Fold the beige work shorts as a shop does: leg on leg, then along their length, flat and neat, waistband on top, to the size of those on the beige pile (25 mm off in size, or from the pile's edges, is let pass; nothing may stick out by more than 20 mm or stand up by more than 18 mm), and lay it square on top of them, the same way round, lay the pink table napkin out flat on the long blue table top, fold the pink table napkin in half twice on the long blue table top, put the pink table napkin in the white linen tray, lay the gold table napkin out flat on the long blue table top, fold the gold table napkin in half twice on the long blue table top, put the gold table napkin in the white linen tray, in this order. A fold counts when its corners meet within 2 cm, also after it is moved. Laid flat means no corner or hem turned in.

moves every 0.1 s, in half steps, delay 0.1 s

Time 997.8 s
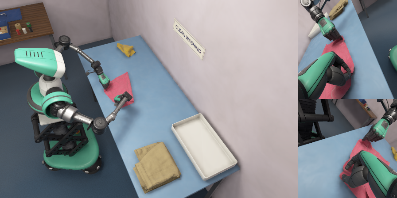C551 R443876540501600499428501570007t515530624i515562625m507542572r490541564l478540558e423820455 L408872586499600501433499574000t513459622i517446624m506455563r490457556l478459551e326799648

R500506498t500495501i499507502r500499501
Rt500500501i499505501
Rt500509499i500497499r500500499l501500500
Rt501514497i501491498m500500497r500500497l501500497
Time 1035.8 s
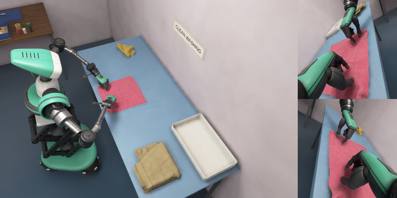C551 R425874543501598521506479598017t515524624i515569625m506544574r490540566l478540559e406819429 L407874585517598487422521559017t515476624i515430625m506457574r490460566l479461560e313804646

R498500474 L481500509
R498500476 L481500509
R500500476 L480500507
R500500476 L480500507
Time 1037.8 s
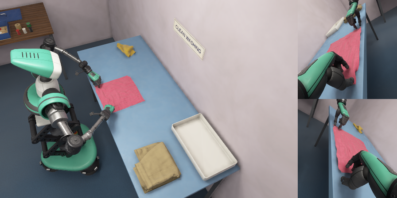C551 R424874520502598521506479598017t515524624i515569625m506544574r490540566l478540559e392807413 L390874593517598487422521559017t515475624i515430625m506457574r490460566l479461560e292804646

R500498500
R500494500 L498494502
R502488498 L498488504
R504480498 L500480504
R504474498 L500474504
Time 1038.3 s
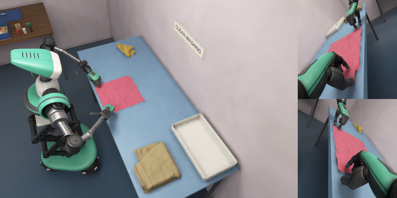C551 R424874520501598521506479598017t515524624i515569625m506544574r490540566l478540559e392807413 L390874593517598487422521559017t515475624i515430625m506457574r490460566l479461560e291803646

R506468496500500502500 L500468506
R506464494 L501464508
R506466496 L501466508
R504472496 L500472506
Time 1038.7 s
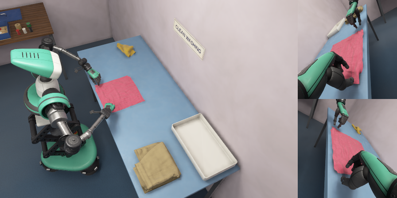C551 R426868519501598521506479598017t515524624i515569625m506544574r490540566l478540559e391805412 L390868594517598487422521559017t515476624i515430625m506457574r490460566l479461560e289802645

R504478498 L500478504
R504484498 L500484504
R502492500 L500492502
L500496500
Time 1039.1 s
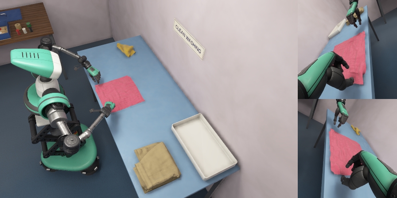C551 R427862518501598521506479598017t515524624i515569625m506544574r490540566l478540559e390803412 L390862596517598487422521559017t515476624i515430625m506457574r490460566l479461560e287802645

hold
hold
L504498502500496500500
L510496505500492500500
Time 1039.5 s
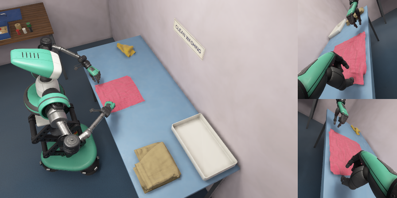C551 R427862518501598521506479598017t515524624i515569625m506544574r490540566l478540559e390803412 L390862596517598487422521559017t515476624i515430625m506457574r490460566l479461560e287801645

L516494507500486500500
L523494511500480500500
L529492512500476498500
L533492514500474498500
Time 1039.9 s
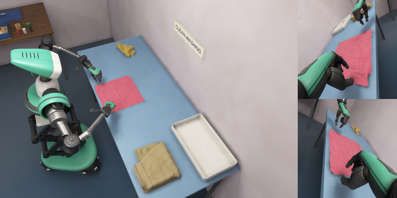C551 R427862518501598521506479598017t515524624i515569625m506544574r490540566l478540559e390803412 L393861597518598489417521551017t515476624i515430625m506457574r490460566l479461560e289801645

L535494516502472500500
L537494518502472500500
L539496518500472498500e532494504
L539496518500472498500
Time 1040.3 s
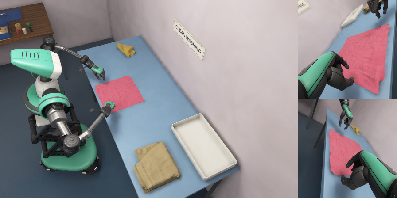C551 R427862518501598521506479598017t515524624i515569625m506544574r490540566l478540559e390803412 L402860601520598494408521532017t515476624i515430625m506457574r490460566l479461560e294801646

L541496517500472498500
L541498517500472500500
L541498517500472498500
L543496517500472498500
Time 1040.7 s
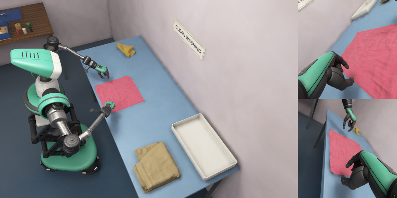C551 R427862518501598521506479598017t515524624i515569625m506544574r490540566l478540559e390803412 L410859605521598497404522515017t515476624i515430625m506457574r490460566l479461560e301801647

L543498517500472498500
L543500517500472498500
L543502517500472498500
L545502517500472498500e554502493
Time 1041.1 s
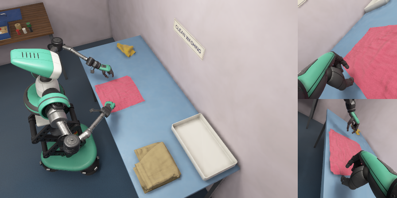C551 R427862518501598521506479598017t515524624i515569625m506544574r490540566l478540559e390803412 L419859609522597501403522495017t515476624i515430625m506457574r490460566l479461560e310802647

L547504515502472500500
L547506515502472500500
L549506515500472498500
L549510515500472498500
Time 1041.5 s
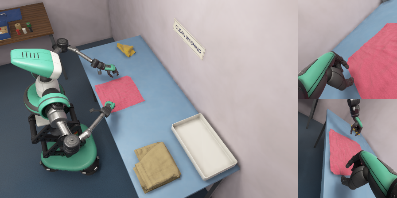C551 R427862518501598521506479598017t515524624i515569625m506544574r490540566l478540559e390803412 L429860612522597506406523476017t515476624i515430625m506457574r490460566l479461560e321803645

L553510515502472500500
L553510515502472500500
L555512514502472498500e562506472
L553512515500472498500
